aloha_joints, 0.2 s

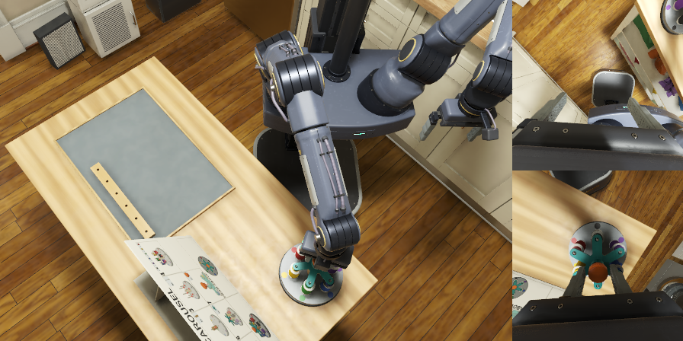R joints -18 53 -10 66 -12 66 -144, 592 -108 142, 0 0 -100, 33 94 0, 43. L joints -15 -4 2 114 -20 76 23, 319 205 294, 0 0 -100, 0 -100 0, 110. Torso joints 505. Base. Camera 874 -314 1185, -45 5 -89, 1 100 5
[-0.261, -0.073, 0.039, 1.998, -0.342, 1.334, 0.398, 1.00, -0.311, 0.933, -0.178, 1.147, -0.215, 1.151, -2.511, 0.39, 0.505, 0.000, 0.000, 0.000]

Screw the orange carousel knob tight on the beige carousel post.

[-0.261, -0.072, 0.039, 1.998, -0.342, 1.334, 0.399, 1.00, -0.312, 0.930, -0.179, 1.150, -0.214, 1.146, -2.509, 0.03, 0.505, 0.000, 0.000, 0.000]
